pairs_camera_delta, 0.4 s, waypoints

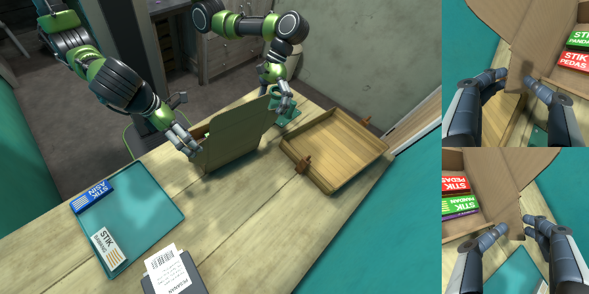R -72 0 546, 64 67 37, 16 35 -92, 26, tips 0 -22 145, 12 20 147, -12 22 146. L 167 -114 640, 5 100 4, -69 1 72, 26, tips 0 22 146, 12 -21 146, -12 -21 146. Base. Camera 1413, 5 -57 -82

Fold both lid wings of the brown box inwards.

R: position x=+0 y=+0 z=+0 grip=-14 thumb thumb_x=+0 thumb_y=+7 thumb_z=+0 index index_x=+0 index_y=-9 index_z=+0 middle middle_x=+0 middle_y=-7 middle_z=+0 | L: position x=+0 y=+0 z=+0 grip=-13 thumb thumb_x=+0 thumb_y=-8 thumb_z=+0 index index_x=+0 index_y=+6 index_z=+0 middle middle_x=+0 middle_y=+6 middle_z=+0 | base forward=+0 left=+0 turn_left=+0.0
